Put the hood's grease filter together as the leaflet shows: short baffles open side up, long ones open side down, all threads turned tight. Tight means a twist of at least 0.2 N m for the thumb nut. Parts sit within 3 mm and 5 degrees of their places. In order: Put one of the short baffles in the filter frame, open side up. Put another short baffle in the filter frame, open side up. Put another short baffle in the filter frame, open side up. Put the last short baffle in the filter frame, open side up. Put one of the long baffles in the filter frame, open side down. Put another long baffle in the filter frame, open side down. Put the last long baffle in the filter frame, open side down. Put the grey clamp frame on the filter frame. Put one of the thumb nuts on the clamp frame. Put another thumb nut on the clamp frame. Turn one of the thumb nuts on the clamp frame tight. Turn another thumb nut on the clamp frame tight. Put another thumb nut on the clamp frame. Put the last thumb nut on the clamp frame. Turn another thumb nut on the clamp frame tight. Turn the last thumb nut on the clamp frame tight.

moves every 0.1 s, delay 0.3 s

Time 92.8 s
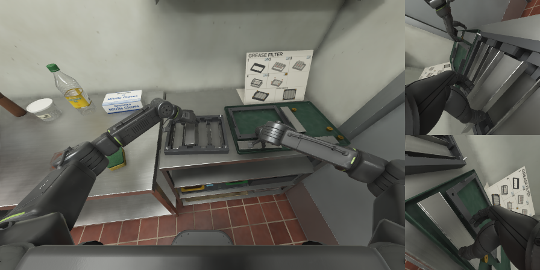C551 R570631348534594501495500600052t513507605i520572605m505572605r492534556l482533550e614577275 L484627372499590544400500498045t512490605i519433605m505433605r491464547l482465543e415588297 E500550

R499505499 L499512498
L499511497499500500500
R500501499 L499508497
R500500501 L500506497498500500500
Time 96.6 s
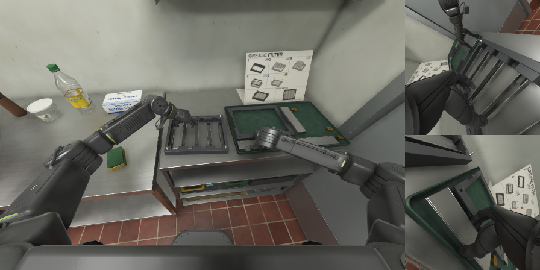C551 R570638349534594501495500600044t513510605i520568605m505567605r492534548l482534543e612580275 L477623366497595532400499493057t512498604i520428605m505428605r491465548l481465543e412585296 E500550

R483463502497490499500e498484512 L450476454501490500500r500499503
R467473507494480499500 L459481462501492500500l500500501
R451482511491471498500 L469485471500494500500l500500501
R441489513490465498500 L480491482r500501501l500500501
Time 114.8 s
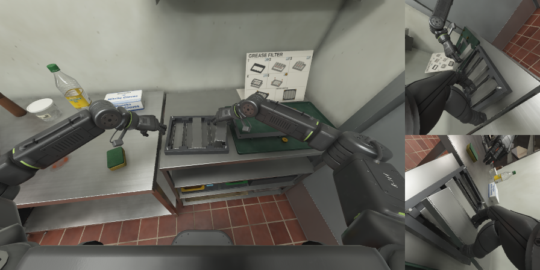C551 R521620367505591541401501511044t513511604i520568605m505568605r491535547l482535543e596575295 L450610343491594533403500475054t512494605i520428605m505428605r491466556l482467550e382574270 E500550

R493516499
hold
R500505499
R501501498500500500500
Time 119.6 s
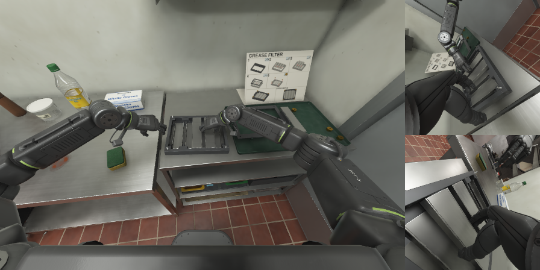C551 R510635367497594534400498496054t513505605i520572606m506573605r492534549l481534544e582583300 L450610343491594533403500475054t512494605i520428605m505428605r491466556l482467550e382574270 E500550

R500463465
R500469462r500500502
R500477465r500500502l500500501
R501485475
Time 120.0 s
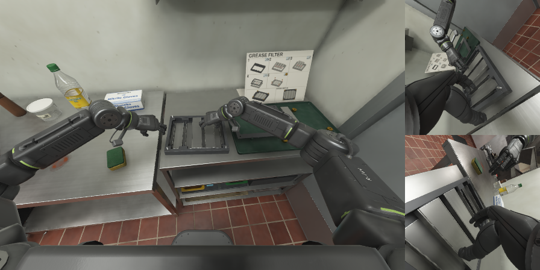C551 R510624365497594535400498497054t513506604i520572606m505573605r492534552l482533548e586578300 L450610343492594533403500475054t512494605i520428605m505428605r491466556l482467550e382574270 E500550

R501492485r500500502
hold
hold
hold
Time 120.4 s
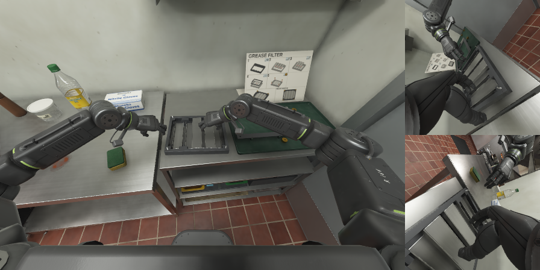C550 R509616354497594535400498497054t513506604i520572606m505573605r492534554l482533549e593575297 L450610343491594533403500475054t512494605i520428605m505428605r491466556l482467550e382575270 E500550

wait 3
R501500499
hold
hold
B501497501
B505489505
B510477511
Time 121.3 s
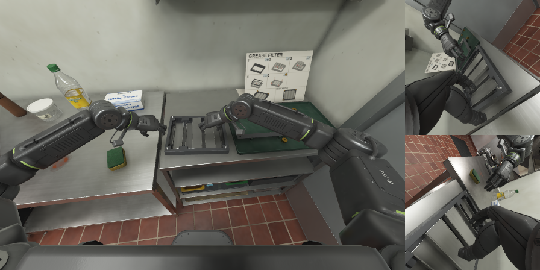C551 R510615353497594534400498496054t513506604i520572606m505573605r492534555l482533550e594574297 L450610343491594533403500475054t512494605i520428605m505428605r491466556l482467550e382574270 E500550

R504500500 B516464517
B520454521
B524446524
B526442527
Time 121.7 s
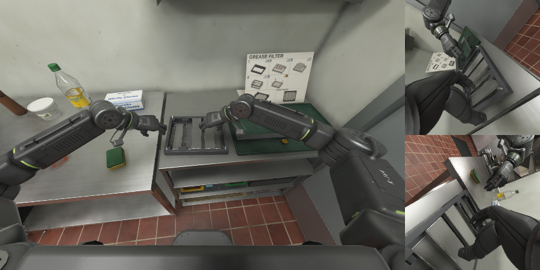C550 R511615353497594535400499496054t513506604i520572606m505573605r492534555l482533550e596575298 L451610343492594533403500475054t512494605i520428605m505428605r491466556l482467550e384575271 E500550

B527440528
B526441528
B524445526
B521452523
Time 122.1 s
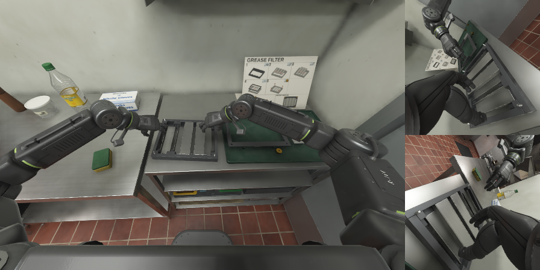C550 R510615353497594534400498497054t513506604i520572606m505573605r492534555l482533550e594574297 L451610343491594533403500475054t512494605i520428605m505428605r491466556l482467550e382575270 E500550

B518461518
B513471513
B507483508
hold
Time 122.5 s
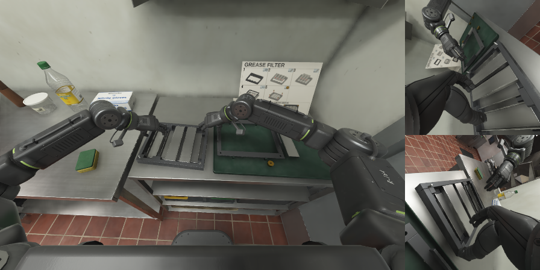C551 R509615353497594534400498496054t513506604i520572606m505573605r492534555l482533550e593574296 L450610343491594533403500475054t512494605i520428605m505428605r491466556l482467550e381574269 E500550

hold
hold
hold
hold
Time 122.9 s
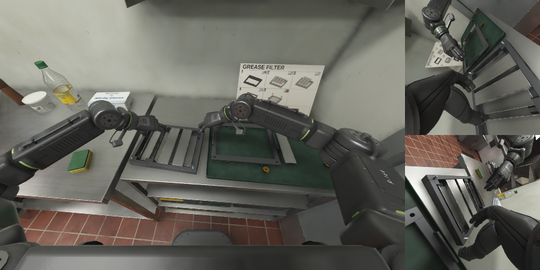C551 R509615352497594534400498496054t513506604i520572606m505573605r492534555l482533550e592574296 L450610342491594533403500475054t512494605i520428605m505428605r491466556l482467550e380574269 E500550

hold
hold
hold
hold
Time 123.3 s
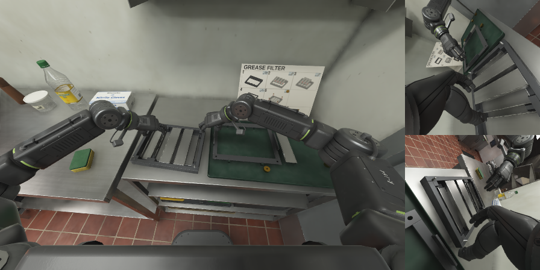C551 R510615353497594534400498496054t513506604i520572606m505573605r492534555l482533550e594574297 L450610343492594533403500475054t512494605i520428605m505428605r491466556l482467550e382575270 E500550

hold
hold
hold
R510500498t500498500i500503500m500502500
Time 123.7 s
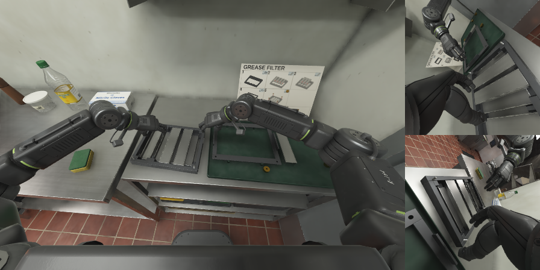C551 R510615353497594534400498496054t513506604i520572606m505573605r492534555l482533550e594574297 L450610343491594533403500475054t512494605i520428605m505428605r491466556l482467550e382574270 E500550

R522501498500501500500
R541503497500502500500
R559505497
R572506496500503500500
R580506496500503499500
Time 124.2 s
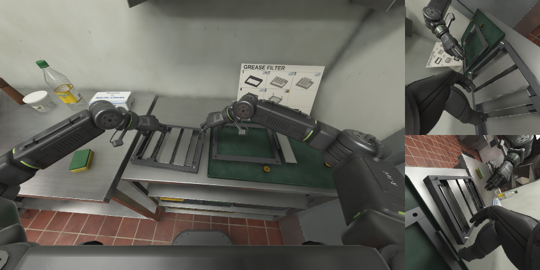C551 R513615352497594534400498497057t513504605i520574606m505574605r492534555l482533550e596574296 L450610343492594533403500475054t512494605i520428605m505428605r491466556l482467550e382574270 E500550

R582507495500503499500
R583507496500503499500e533489463
R583507496500503499500
R583506496500504499500
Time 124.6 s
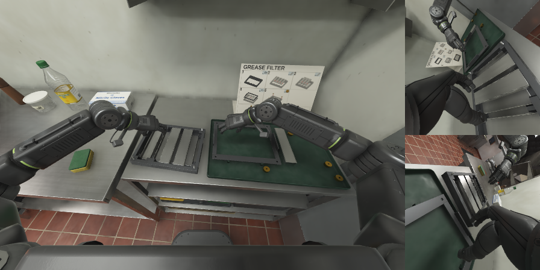C551 R535617352498594535400498500058t513504605i520575606m505575605r492534555l482533550e607574286 L450610343492594533403500475054t512494605i520428605m505428605r491466556l482467550e381574270 E500550

R583506496500504499500
R582507496500504499500
R583507496500503499500
R582507496500503499500
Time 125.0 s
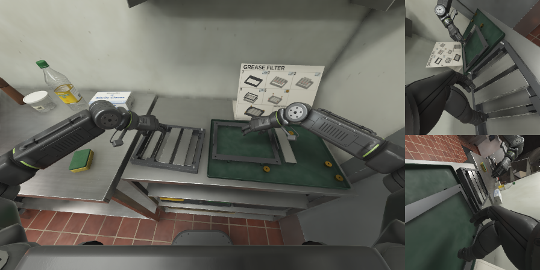C551 R560620351500594535400499503058t513504605i520575606m505575605r492534555l482533550e617571273 L450610343491594533403500475054t512494605i520428605m505428605r491466556l482467550e381575270 E500550

R577509496499503499500
R569511496500503499500
R551516497
R533520497500502499500e499503502
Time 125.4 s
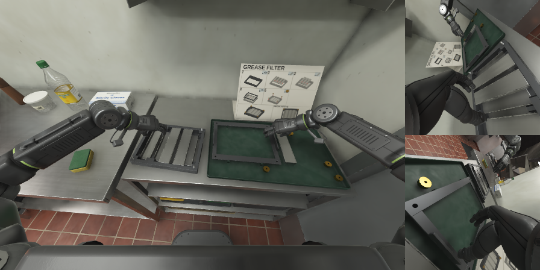C550 R586622350501594535400499507058t513504605i520575606m505575605r492534555l482533550e622569265 L450610343491594533403500475054t512494605i520428605m505428605r491466556l482467550e381575270 E500550

R517520498
R507517499
R502510499
hold
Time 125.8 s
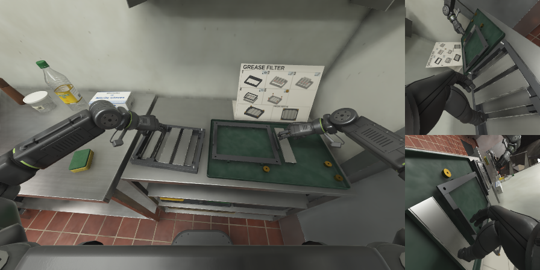C550 R602627349502594534400499509058t513504605i520575606m505575605r492534555l482533550e622569263 L450610343491594533403500475054t512494605i520428605m505428605r491466556l482467550e381574270 E500550

hold
R499500499
hold
hold
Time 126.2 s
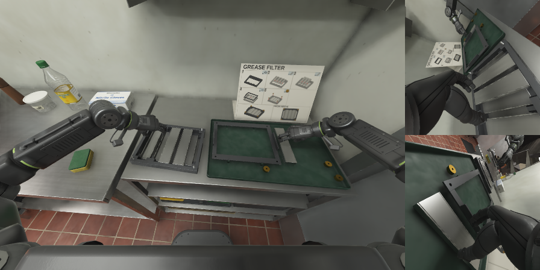C551 R603631349503594534400500510058t513504605i520575606m505575605r492534555l482533550e622570263 L450610343491594533403500475054t512494605i520428605m505428605r491466556l482467550e381574270 E500550

hold
hold
R498499499
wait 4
R500503499 L490499499
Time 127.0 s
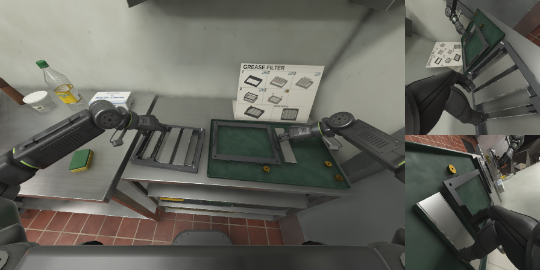C550 R603631349503594534400500510058t513504605i520575606m505575605r492534555l482533550e622570263 L450610343491594533403500475054t512494605i520428605m505428605r491466556l482467550e381574270 E500550

R500507499 L479499499
R500509499 L459500500
R500509498 L441500500
R500510498 L425500501
R499512498 L416499501
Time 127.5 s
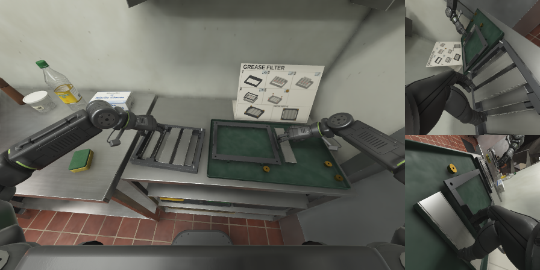C551 R603632349503594534400500510058t513504605i520575606m505575605r492534555l482533550e622570263 L447610343491594533403500475054t512494605i520428605m505428605r491466556l482467550e380574269 E500550

R499513499 L415499501
R499512500t500503500i500498500m501497500 L419499501
Rt500505500i500496500m501495500 L434499501
R500504499t500505500i500496500 L451499501
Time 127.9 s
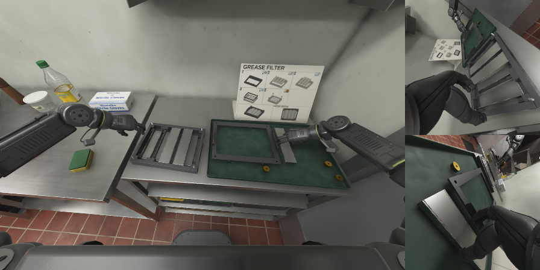C550 R603636349503594534400500510057t513504605i520575606m505574605r492534555l482533550e621572264 L425610344492594533403500475054t512494605i520428605m505428605r491466556l482467550e375568260 E500550

Rt500505500i500496500m500495500 L471499499
Rt500504500i500496500m500495500 L485499499
Rt500499500i500495500m499500500
Rt500499500i500495500
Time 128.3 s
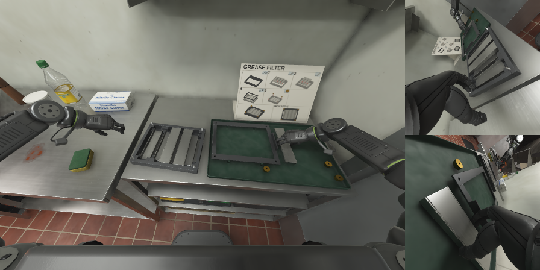C550 R603638349503594534400500510049t513508605i520571606m506570605r492534555l482533550e621573265 L405610344492594533403500475054t512494605i520428605m505428605r491466556l482467550e373564254 E500550

Rt500505500i500499500m500497500
Rt501515499i499496500m500493499r500500498l501500499
Rt502524496i499492498m500489497l501500498
R500498499t502524496i499490499m500489497r500500498
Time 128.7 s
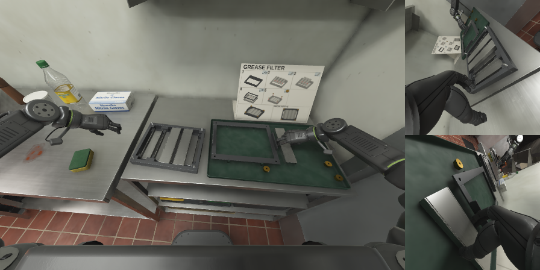C550 R603638349503594534400500510048t512507604i520567606m505569605r492534555l482533550e621573265 L402610345492594533403500475054t512494605i520428605m505428605r491466556l482467550e373564254 E500550

R500493499t502524495i499488498m500487496r500500498l501500498
R500486499m500487497r500500498l501500498
R500475499r500500498
R498465499r500500498l500500498
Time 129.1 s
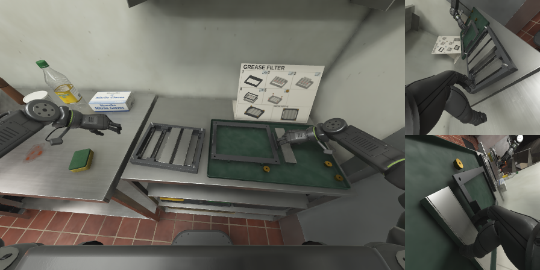C550 R603638349503594534400500510045t513510605i520568605m505568605r492534553l482533548e621573265 L402610344491594533403500475054t512494605i520428605m505428605r491466556l482467550e373564254 E500550

R490461499
R479463499r500500498l500500498
R460473499501500500500
R442483499501501500500r500500498
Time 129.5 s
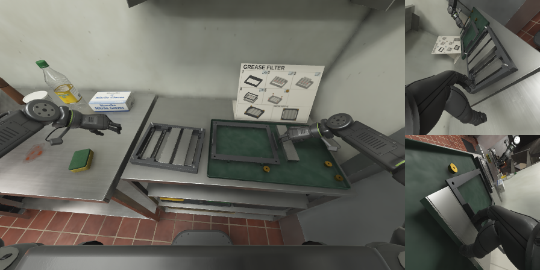C551 R603631349503594534400500510044t513510604i520568605m506568605r492534551l483533546e622571263 L402610344491594533403500475054t512494605i520428605m505428605r491466556l482467550e373564254 E500550

R428491499e497499507
R421494499502501501500e494502513
R418495499e490504520
R417496498502501501500
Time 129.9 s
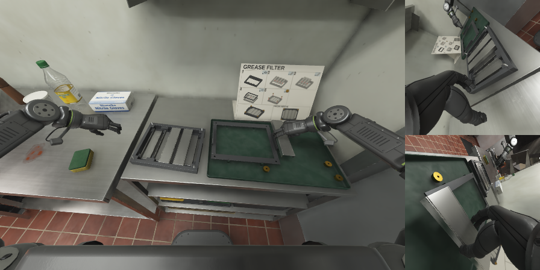C550 R591623349504594535401501510044t513510604i520568605m506568605r492534549l482533544e623568262 L402610345491594533403500475054t512494605i520428605m505428605r491466556l482467550e373564254 E500550

R417496498
R416496498502501500500
R416497499
R416496499502501501500
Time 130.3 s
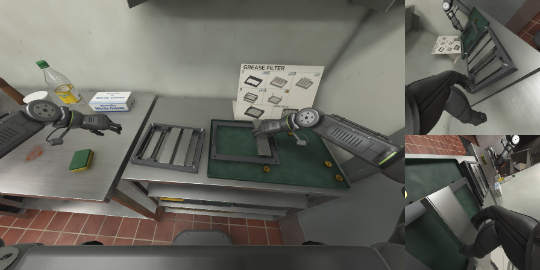C550 R566622349505593536401501511044t513510604i520568605m506568605r492534549l482533544e621569267 L402610344491594533403500475054t512494605i520428605m505428605r491466556l482467550e373564254 E500550

R417496499502501501500e464514541
R417496499502501501500e459513542
R417496498502501500500
R417496498502501500500
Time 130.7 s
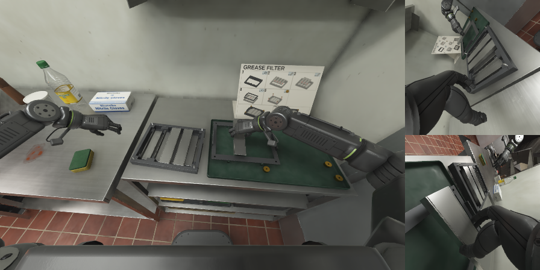C551 R540622350505593537401501512044t513510604i520568605m506568605r492534549l482533544e613573278 L402610344491594533403500475054t512494605i520428605m505428605r491466556l482467550e373564253 E500550

R418496498503501500500t500523496m499487497r500501499l500501499
R418496499
R418496499
R418497499502501501500
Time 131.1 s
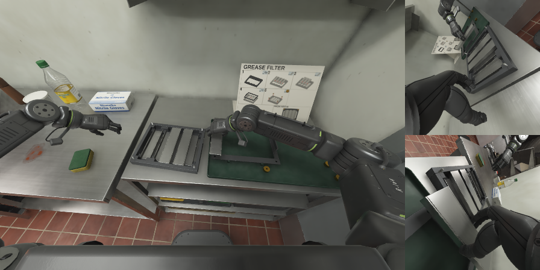C551 R514621350506592539401501514044t513510604i520568605m506568605r492534549l482533544e600577291 L402610344491594533403500475054t512494605i520428605m505428605r491466556l482467550e373564253 E500550

R418497498502501501500
R418497498t501524495r499501499l500501500
R418497498502501500500
R419497498502501500500e420495508
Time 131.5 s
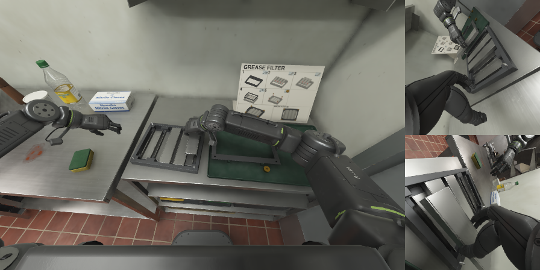C551 R488620350506591540401500514044t512510605i520567605m505567605r492535548l482534543e580581302 L402610344491594533403500475054t512494605i520428605m505428605r491466556l482467550e373564253 E500550

R423499498e424487505
R431502498502500500500e432479502
R449510499e448480500
R468516499e464487498
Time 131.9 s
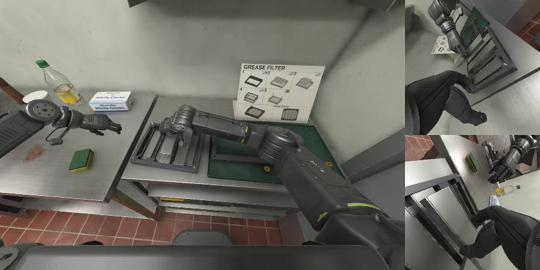C551 R462619350507591542401500516044t512510604i520567605m505567605r491535547l482535543e556582306 L403610344491594533403500475054t512494605i520428605m505428605r491466556l482467550e374564253 E500550

R486518500
R496516500
R500510500
R501505499
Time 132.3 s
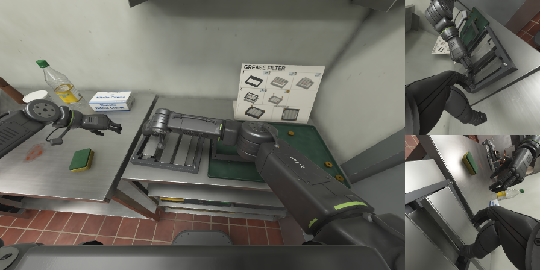C551 R446623350507590543401501515044t512510604i520567605m505567605r491535547l482535543e538577307 L403610344491594533403500475054t512494605i520428605m505428605r491466556l482467550e374564253 E500550

hold
hold
hold
hold
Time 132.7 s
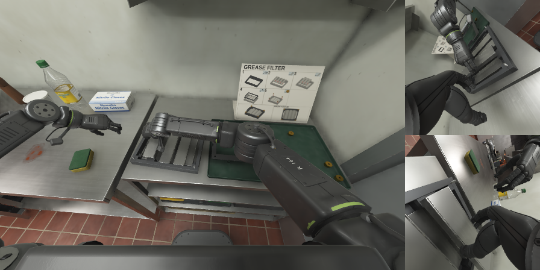C551 R445626351507590543401500515044t512510604i520567605m505567605r491535547l482535543e536577306 L403610344491594533403500475054t512494605i520428605m505428605r491466556l482467550e374564253 E500550

hold
hold
R503499499
hold
hold
R502498498
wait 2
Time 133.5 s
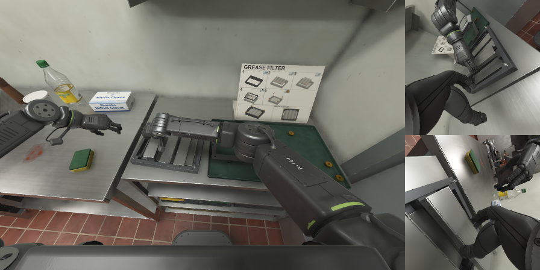C551 R446626351507590543401500515044t512510604i520567605m505567605r491535547l482535543e536578306 L403610344491594533403500475054t512494605i520428605m505428605r491466556l482467550e374564253 E500550

hold
R500500499501501500500
R500502499
R500505499
R500507499501500500500
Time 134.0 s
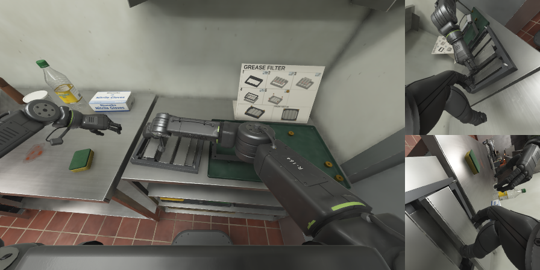C551 R446626351507590543401500515044t512510604i520567605m505567605r491535547l482535543e537578306 L403610344491594533403500475054t512494605i520428605m505428605r491466556l482467550e374564253 E500550

R501509499
R501510498
R501509498500500500500
R501507497499500500500
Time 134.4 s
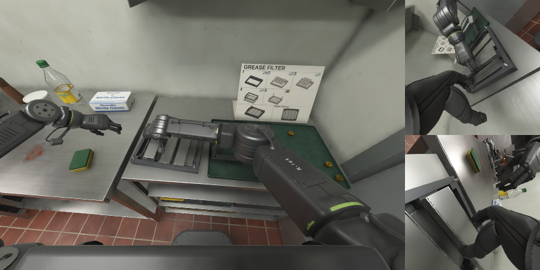C551 R445628351507590544401500516044t512510604i520567605m505567605r491535547l482535543e536578306 L403610344491594533403500475054t512494605i520428605m505428605r491466556l482467550e374564253 E500550

R501505497498500500500
R501505497497500500500
R501505498497500501500
R501506499496500501500
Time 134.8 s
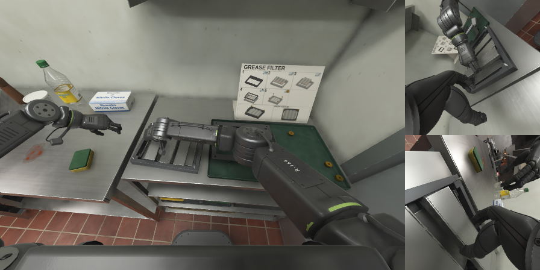C551 R445631350507590543401500516044t512510604i520567605m505567605r491535547l482535543e535580305 L403610344491594533403500475054t512494605i520428605m505428605r491466556l482467550e374564253 E500550

R501506500496500501500
R501506500495500501500
R502506500496500501500
R502506500496500501500t501518497i500492499m500491498
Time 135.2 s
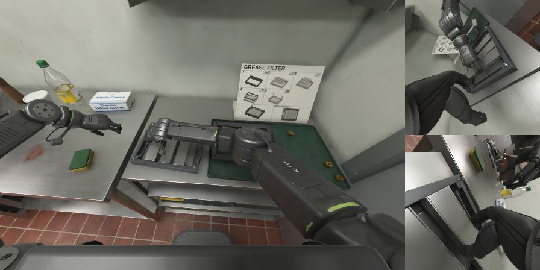C551 R445633350507591541401500516044t512510604i520567605m505567605r491535547l482535543e535581305 L403610344491594533403500475054t512494605i520428605m505428605r491466556l482467550e374564253 E500550

R502505500t500506500i500497500m500497500
Rt500499500i500501500m500501500
R501500499499500500500t500499500i500501500m500501500
Rt500499500i500502500m500502500
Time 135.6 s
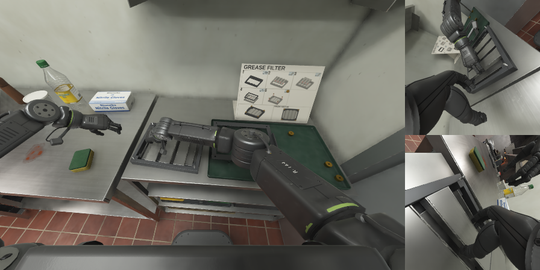C551 R446636350506593536401500516045t512510604i520567605m505567605r491535547l482535543e534582304 L403610344491594533403500475054t512494605i520428605m505428605r491466556l482467550e374564253 E500550

Rt500498500i500503500m500502500
Rt500497500i500504500m500504500
Ri500502500m500503500
Rr500499502l500499502
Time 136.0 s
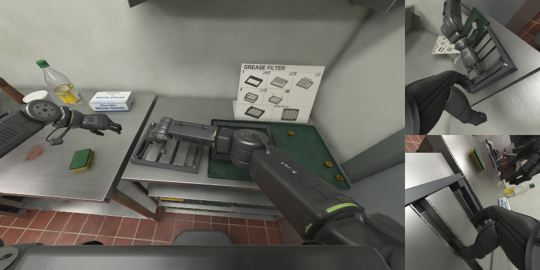C551 R445636351506594534401500516049t512507604i520569605m505569606r491535547l482535543e534582304 L403610344491594533403500475054t512494605i520428605m505428605r491466556l482467550e374564253 E500550

Rt501500500r500498503l500499503
hold
Rr500500502l500500502
Rr500500501
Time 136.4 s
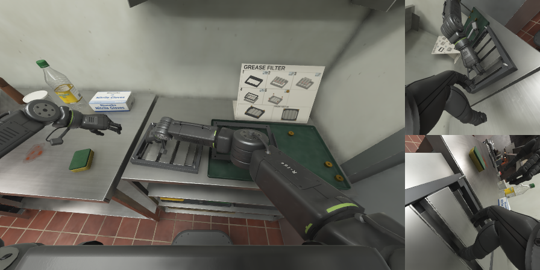C551 R445636351506594534401501516054t512505604i520572605m505572606r491535548l482534544e534582304 L403610344491594533403500475054t512494605i520428605m505428605r491466556l482467550e374564253 E500550

Rr500500501
Rr500500501 L502499499
Rt499500500 L504499499
L509500500t500499500i500503500m500503500
R502494498 L520501501500501500500t500493500i500508500m500508500
R502487498r500500501l501500501 L532502503500503500500t500489500i500512500m500512500
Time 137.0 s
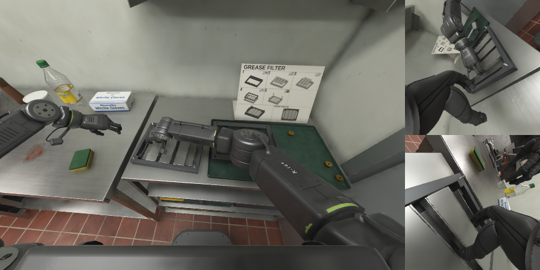C551 R445636351506594534401501516054t513506604i520572605m505572606r491534551l481534546e534582304 L403610344491594533403500475054t512494605i520428605m505428605r491466556l482467550e374564253 E500550

R503476499r500500502l501499502 L546504504500504500500t500489500i500511500m500511500
R507468499t501503500i500497500m500497500r500500504l501499503 L556505506500505500500t500491500i500505500m500505500e509515521
R520467499t501508500i500491500m500492500 L563506506500505500500t500496500i500503500m500503500
R536472499t500512500i500488500m500488500 L566505507500506500500t500500499m500501500
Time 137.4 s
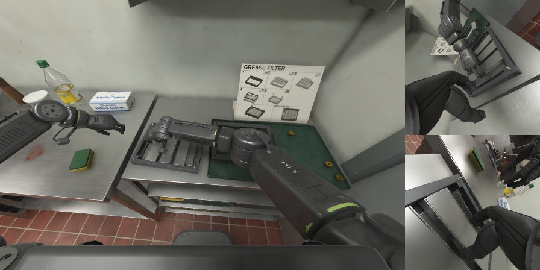C551 R446634351506594534401501516054t512506604i520572605m505572606r491534552l482534547e534581304 L409611345492594533403500477037t512487605i520437605m505437605r491466556l482467550e374565255 E500550

R555481499500499500500t500512500i500490500m500489500l500500501e556493510 L567506507500506500500t501494498i500504499m500504499r500500499
R570490499t500505500i500498500m500497499e569497505 L567505507501506500500t500499500i500501500m501500500r500501500
R579496499t500499500i500498500m500498500e576497500 L567506506501506500500i500499500
R583498499499499500500t500502500i500498500m500498500e576497494 L566506506501506500500
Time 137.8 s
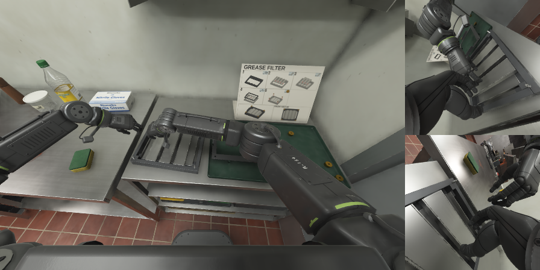C551 R452625351506594535401500516036t513514605i520563605m505563606r491534555l482533550e541578307 L428613347494594533402500482028t513482604i520441605m505441605r491466556l482467550e378570262 E500550

R584499499t501507498i499495499m500495499r500500499l500500499e576495488 L564505506500506500500i500499500m500499500
R585499499499498500500t500502500i500499500m500498500r501500500l501500500 L562505506500505500500r500499500
R585499499t500504499i500498499m500498499r500500499 L562505506500505500500
R586499499t499499501i500501501m500501501r500500501 L563506506500505499500
